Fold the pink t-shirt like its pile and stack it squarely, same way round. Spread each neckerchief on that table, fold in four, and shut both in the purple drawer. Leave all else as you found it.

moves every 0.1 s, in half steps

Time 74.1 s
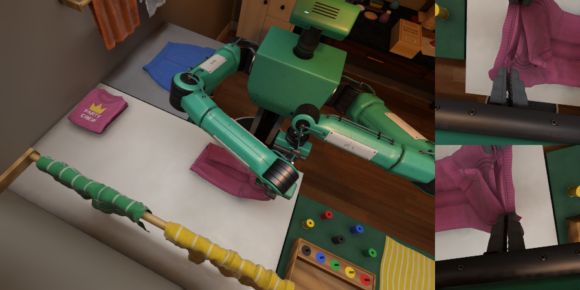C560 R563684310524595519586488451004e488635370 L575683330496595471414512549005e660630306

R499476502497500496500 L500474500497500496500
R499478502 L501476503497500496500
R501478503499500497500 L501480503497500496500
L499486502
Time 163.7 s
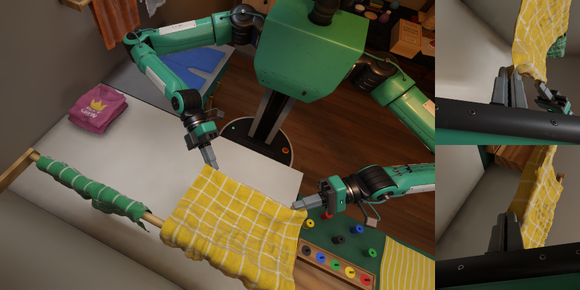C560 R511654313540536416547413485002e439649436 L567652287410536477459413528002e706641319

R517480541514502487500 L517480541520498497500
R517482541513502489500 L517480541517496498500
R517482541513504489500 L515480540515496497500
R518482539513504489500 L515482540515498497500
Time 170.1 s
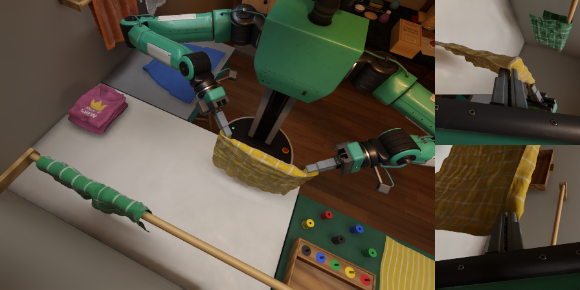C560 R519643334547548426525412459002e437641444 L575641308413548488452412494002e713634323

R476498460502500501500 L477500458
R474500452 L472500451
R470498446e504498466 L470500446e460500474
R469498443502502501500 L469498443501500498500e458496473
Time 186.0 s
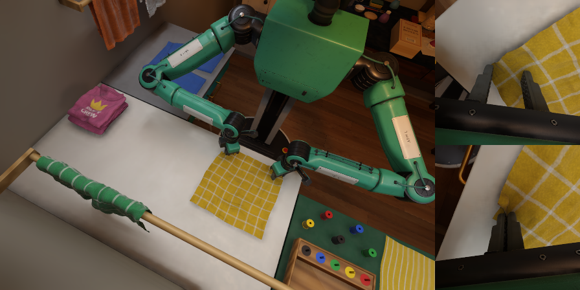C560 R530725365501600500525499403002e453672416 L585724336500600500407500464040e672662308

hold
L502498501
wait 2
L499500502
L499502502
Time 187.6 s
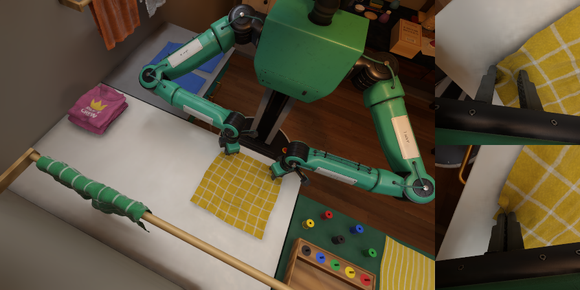C560 R530725365501600500525499403002e453672416 L584724336500600500407500464030e672663308

hold
L500504500500500500496
L498504499
L496502500500500500496
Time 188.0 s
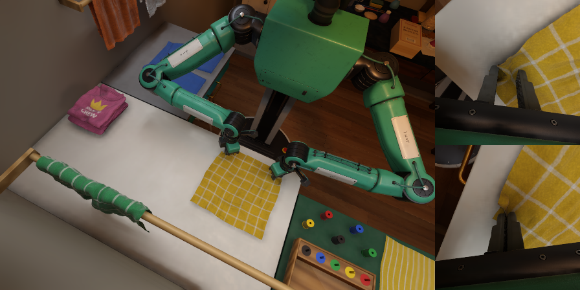C560 R530725365501600499525499403002e453672416 L584724336500600500407500464026e671663308

hold
L500502500500500500497
L500502500
hold
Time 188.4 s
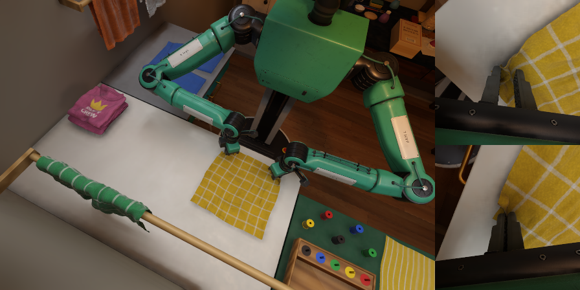C560 R530725365501600500525499403002e453672416 L583724336500600500407500464019e671663308

L500502500499500502496
L500504500
L497504501500500500496
hold
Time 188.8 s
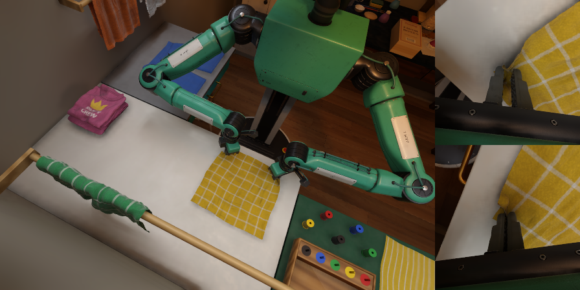C560 R531725365501600499525499403002e453672416 L583724336500600500407500464012e671663308

L498504499
hold
hold
L500504500498500499497
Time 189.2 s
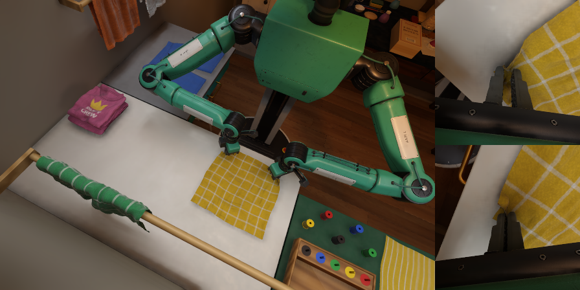C560 R530725365501600499525499403002e453672416 L583724335500600500407500464009e670663308

L498504499
L496502500500500500497
hold
L500504500500500500497
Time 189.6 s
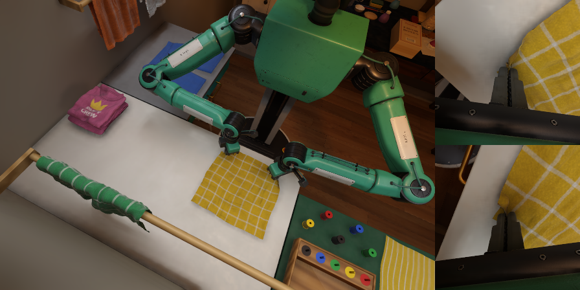C560 R530725365501600500525499403002e453672416 L582724335500600500407500464002e670663308

hold
hold
R500492500502506501500 L500492500501494498506
R500482500505512503500 L500482500502488496500
R499472497506514501500 L498472499503486495500
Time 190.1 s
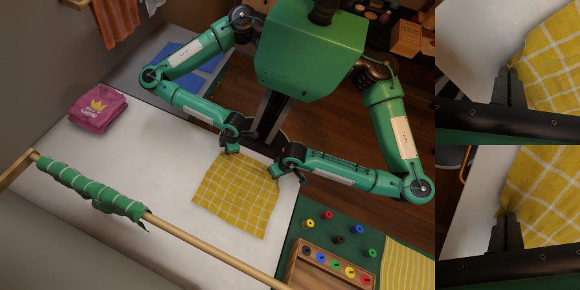C560 R530724364500600500522500402002e453671415 L582723335501600500408501461002e669663307

R497468496506514501500 L497468496501486494500
R495464493508516502500 L497464494501484494500
R494462490508520502500 L495464488504482493500
R492462485509522500500 L492462482505480491500
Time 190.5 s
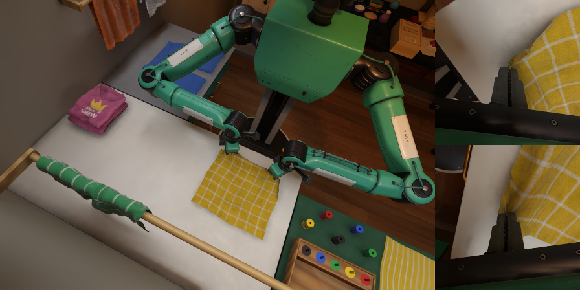C560 R529717363499600506510506401002e454669411 L581716334505600502413506451002e666660306

R489462478509522500500 L489460478505478491500
R485462474509522500500e499468477 L486462475504478493500
R484462471509522500500e495454475 L485464469506476492500
R481464463510524498500e500460475 L483464464506476492500
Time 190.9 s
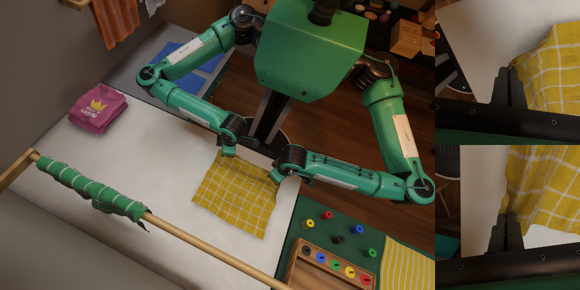C560 R526708357501599514491514401002e453662407 L578707327511599509425514436002e662657304

R480466457512526499500e500460475 L480466460506476492500
R474472455512526499500e500456475 L476472456506474492500
R472476451510526498500e501468480 L476476451506474492500
R471482448511526497500 L474482450508474493500
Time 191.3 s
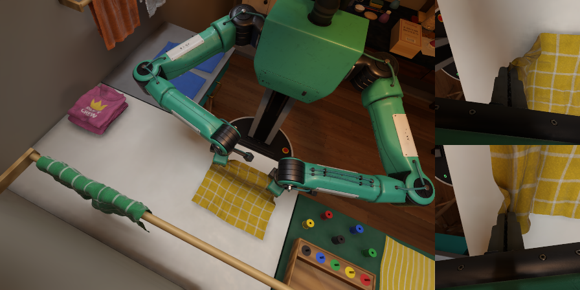C560 R522703348505598521475521406002e454654402 L573701319514598516437521425002e657654303

R472486446511526497500 L474488447508474493500
R472494446509526496500 L474496447507474495500e470492497
R471500444509528496500 L474500447507474495500e469478495
R474506447509526496500 L474506450509474496500e469476495
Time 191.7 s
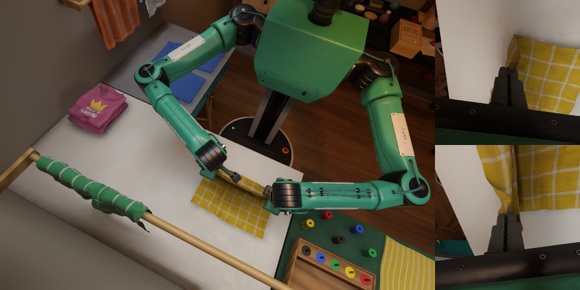C560 R514701334515595528455531416002e457653397 L567700305514595527457531415002e651651302

R474512450507526495500 L474512450509474496500e467488498
R475518453507526495500 L475518453509474496500
R476522456507526495500 L480522457509474496500
R480526462507524495500 L483526464508476498500
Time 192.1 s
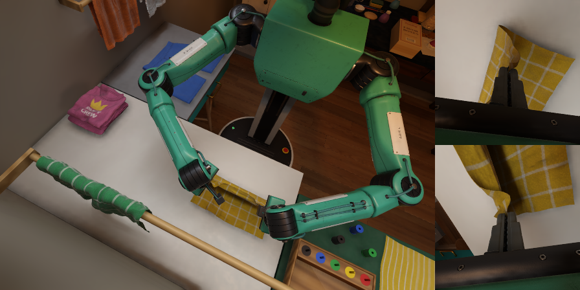C560 R509705323524592530441539429002e460655393 L561704295511592537475539411002e644650302

R484530466506524494500 L484530466507476499500
R486532472506524494500 L486532472507476499500
R487532477506522494500 L488532480508478498500
R492532482506520494500 L491532484507480499500
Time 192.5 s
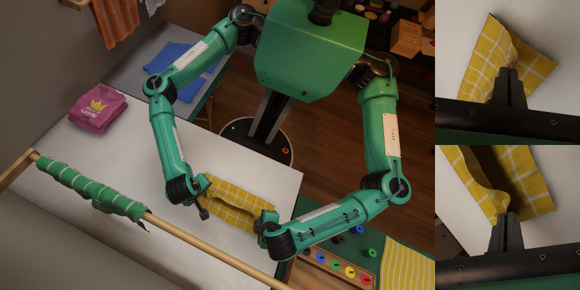C560 R505712316534589530432545443002e464658390 L558711288505589545492545411002e639655303

R493530487504518493500 L493530487506482501500
R497518494502510496500 L498520495504490500500
hold
hold
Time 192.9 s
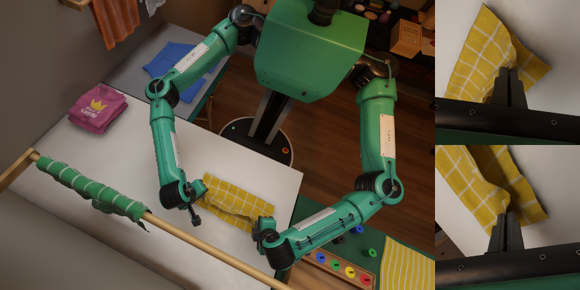C560 R504717314539587528429549449002e465661390 L557716286501588548499548412002e638658304

hold
hold
hold
hold
R501498503500502500500
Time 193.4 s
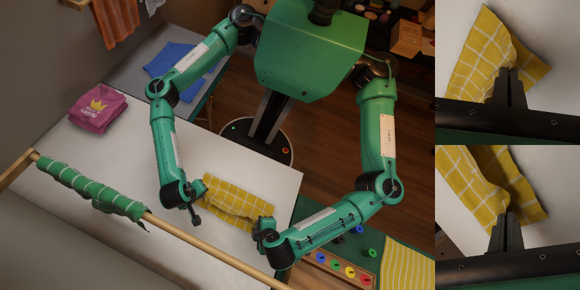C560 R504717314539588528429548449002e465661390 L557715286501588548499548412002e638658304

R503494506500500500500 L503492506
R508484518499494502500 L508482518496504500500
R514472530495490504500 L514474528493510501500
R519466537494488506500 L519468537493512501500
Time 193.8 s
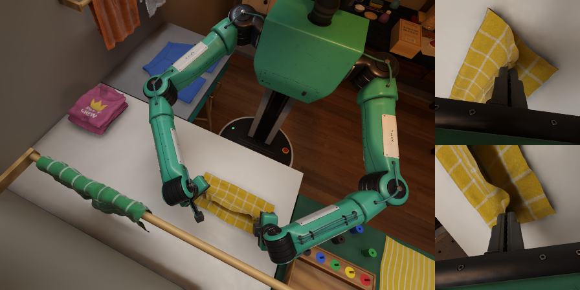C560 R506714317537589528430546446002e463660392 L558713289503589545495546411002e641656304

R519466542494486506500 L521464541495512502500e529482493
R521466545494484506500 L524464544493514501500
R522466548494484506500 L525466547493514501500
R524466549494484506500 L524466549493516501500
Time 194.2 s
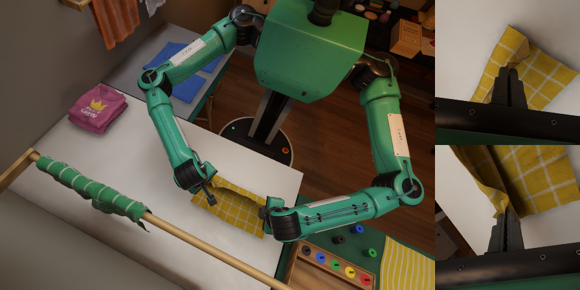C560 R510706326529592528434540436002e458657397 L563705299506592540486540409002e649653302

R522470548494484506500 L522468548493516501500
R520472547494486506500 L523472546493514501500
R519476544495486504500 L522476544492512502500
R520480540495488504500 L520480538492512502500
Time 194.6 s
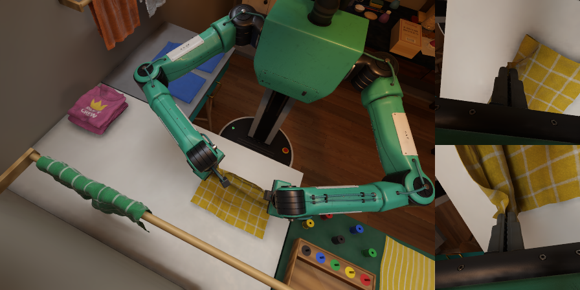C560 R514701336522594526440534428002e454655401 L568699308509594533476534409002e655650302

R515484531498492504500 L515484531496510500500
R507490517499496502500
L503498504
hold
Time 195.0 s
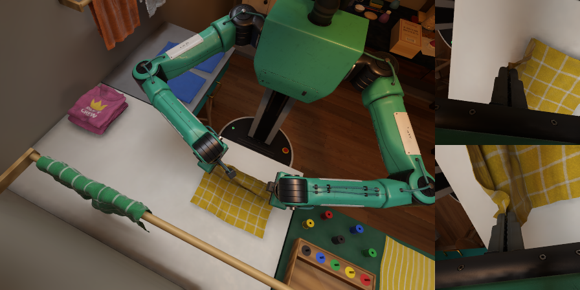C560 R516699340520595526443532425002e453654402 L569697312510595531472532410002e656650302

hold
hold
hold
R496512491503506499500 L496510491503494499500
R490524481506512497500 L490524481505488498500
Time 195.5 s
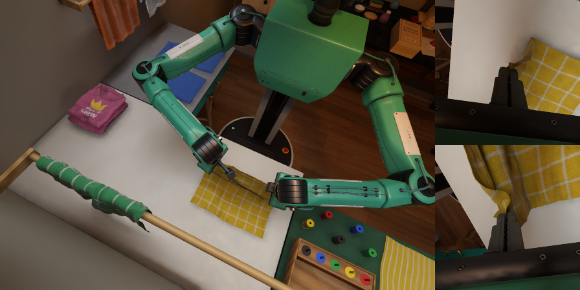C560 R516700339521594526441533426002e453654402 L569698312509594532473533410002e656650302

R486532472507514495500 L485532474507486499500
R485534469506516494500 L484534471507484499500
R484534471506516494500 L484534471508482498500
R484532471506516494500 L484532471510482498500
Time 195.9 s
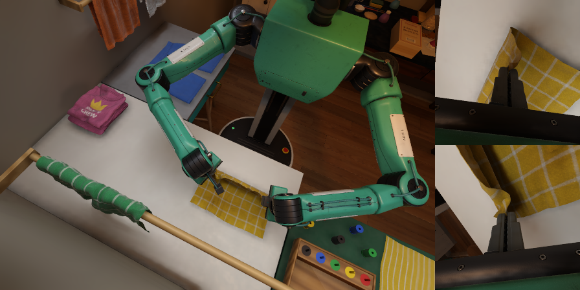C560 R513707333528592529435540435002e456658401 L565706305507592539485540409002e653654303

R485530469506516494500 L485530469509484500500
R487530468506516494500 L485530469507484499500e476510503
R486526470505514496500 L486526470507486499500
R486524472503514495500 L487524473506488501500
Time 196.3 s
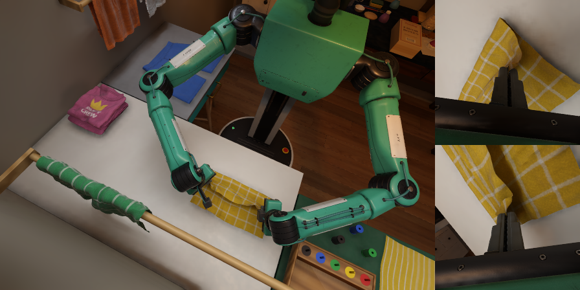C560 R510713326535589529431546444002e459661398 L562712299503589545495545411002e648657304

R489520474503512495500 L488520476504488500500
R490518476502510496500 L489518478504490500500
R492514482502508496500 L490514481504492500500
R494510486502508496500 L492510485503494499500
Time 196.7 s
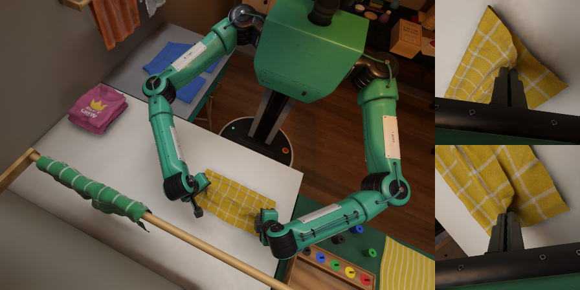C560 R507719320541587528428550452002e462663395 L559717293498587550503550413002e644660304

L498504492500496500500
R498498499
hold
hold
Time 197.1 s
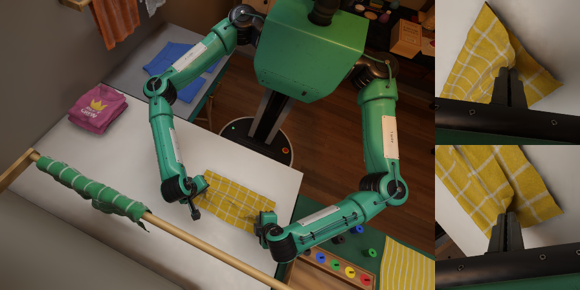C560 R506719319543586527427551454002e462664395 L559718291497587550504550413002e643660305

hold
R498500495500502500500 L498500495503498499500
R494504490501504498500 L495502488504494500500
R490506485502506496500 L494506486504494500500
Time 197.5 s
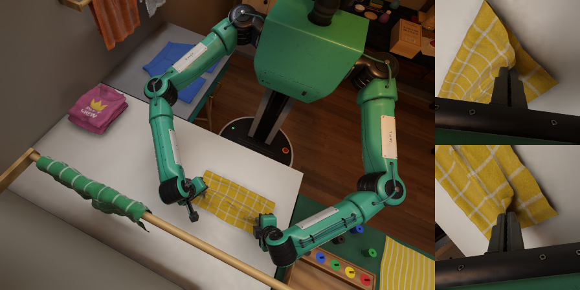C560 R505720317544586527427552456002e463664394 L558719289496585552506552415002e642660305

R491506484502506496500 L495508484504494500500
R491504484502504496500 L494506486504496502500
R491504486501504498500 L495504488502496501500
R493504487 L497504489
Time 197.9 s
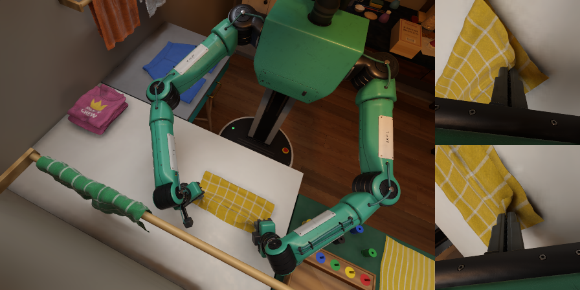C560 R503722314547584527427554459002e465664391 L557720286494584554509554416002e639661305

R496504491501502498500 L498504490502498501500
R497502496 L498502495
L500500500
hold
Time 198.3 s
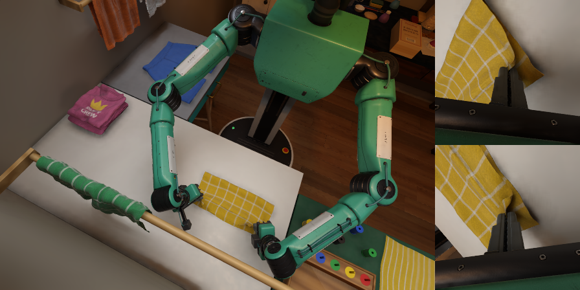C560 R502722312548584527427555460002e466664390 L556721285493584555509555417002e637662306

hold
R500498500500500500512 L502498501501500498512
R500498500
hold
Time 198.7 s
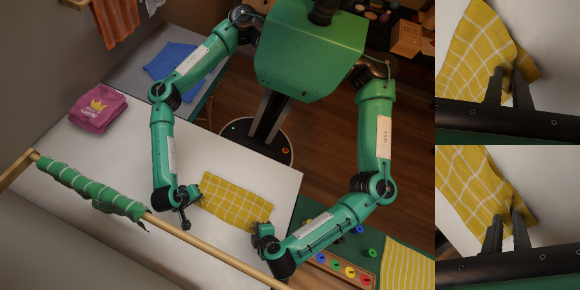C560 R502722312548584527427555460014e467664390 L556721285494583555509555417014e636661306

hold
R499496502 L504496502
L504498502498500499500
R496498500497500501500 L504498497
R492500498495500504500 L504500493496500500500
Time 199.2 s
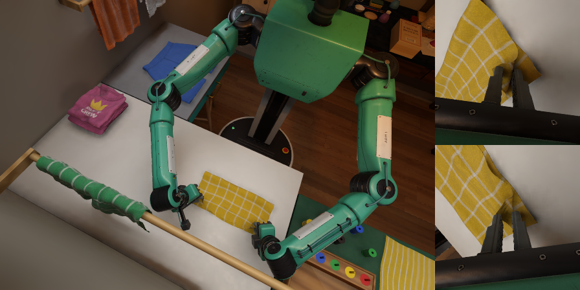C560 R501722312547584526426554459014e466664390 L557721284495584554510554417014e636661306

R487500495495500509500 L507500488491500500500
R483500493494500511500 L508500484488500498500
R483500493494500511500 L508500481487500500500
R480500494493500512500 L506498480487500500500
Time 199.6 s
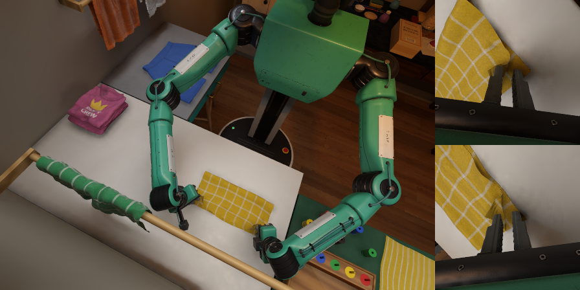C560 R497723310541589522423546457014e466663390 L558722280495588546510547412014e638660305

R479498493493500512500 L508498477487500500500
R479498493493500512500 L509498475487500500500
R480498491493500512500 L511498474485502499500
R480496491493498512500 L510496476486502497500
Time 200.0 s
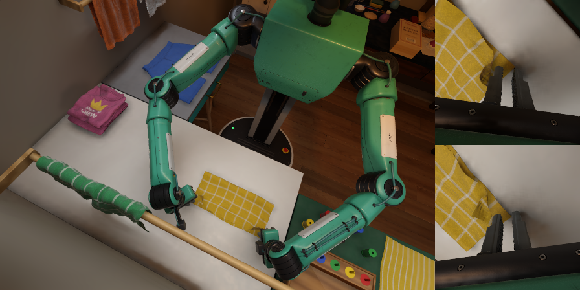C560 R493723308533592519419538455014e464660390 L560722275496592538510538408014e639658304

R482496495493498512500 L508496481485502499500
R485496499492496511500 L504496488485504499500e502486496
R489492503492494511500 L505492496487508500500
R492484507493490512500 L503484499487512500500
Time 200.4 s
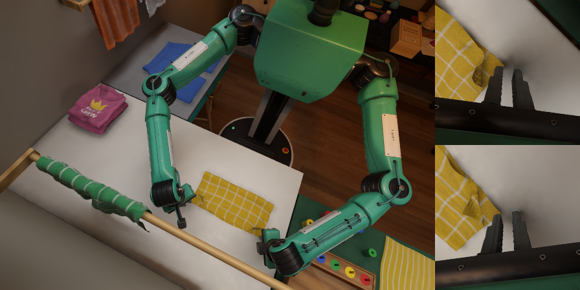C560 R489722308523596514418527450014e462659392 L561721272499596527506527404014e641655303

R494474508493482512500 L502474501487518500500
R498466508492474511500 L501466503487526500500
R501458512492470511500 L501460503486532501500
R501456514493470510500 L501458503487532502500
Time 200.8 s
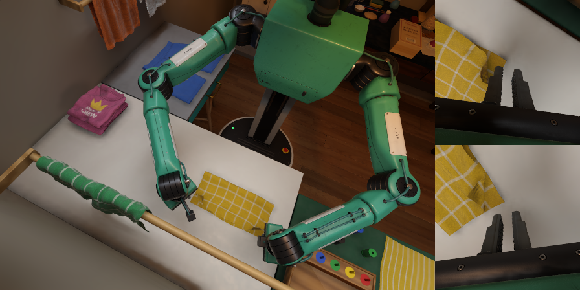C560 R488714309512599511428517433014e460654393 L561713272503599516486517402014e643651302

R502472510495480504500 L502470501493522501500
hold
R501498503500500500500
hold
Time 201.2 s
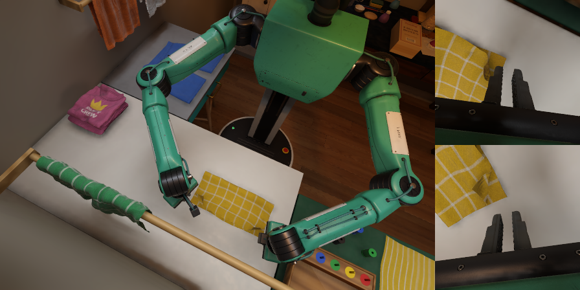C560 R488712310510599511432515429014e458652394 L561711271504599514480515403014e643649302

R501498503
hold
hold
R520498506496490503496 L497498519496510503496
